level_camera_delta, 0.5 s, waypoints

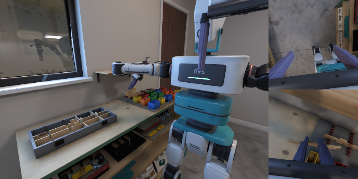R -38 289 1140, -49 82 28, 49 0 87, 31. L 235 30 299, 0 100 0, -73 0 69, 128. Base. Camera 443, 0 26 97, 100 2 0

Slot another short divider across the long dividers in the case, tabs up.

R382496338500455500489 L500500500500500500500 B500500500
